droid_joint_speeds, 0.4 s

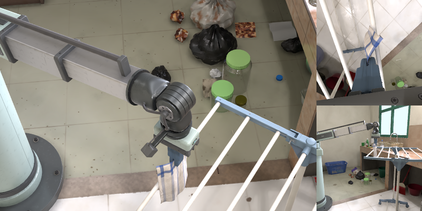R joints 42 101 184 189 0 -101 -93, 692 -567 951, 0 0 -100, -79 62 0, 2. Camera 625 -1264 2032, 3 62 -78, 100 -8 -3

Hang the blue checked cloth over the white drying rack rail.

[0.01, -0.06, -0.060, -0.060, 0.00, 0.06, 0.01, 0.95]
